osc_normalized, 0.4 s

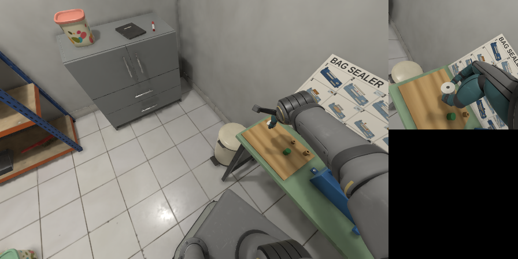R 422 192 923, 0 0 -100, 100 6 0, 13, tips 12 21 104, 13 54 105, 6 38 53. Base. Head 40 57. Camera -7 203 1374, 42 35 -84, 64 -77 0

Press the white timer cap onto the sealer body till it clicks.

[0.000, 0.000, 0.000, 0.000, 0.000, 0.000, 1.00, 0.000, 0.000, 0.000, 0.000, 0.000, 0.000, 0.000, 0.000, 0.000, -0.026, -0.157, 0.014, 0.000, 0.000]
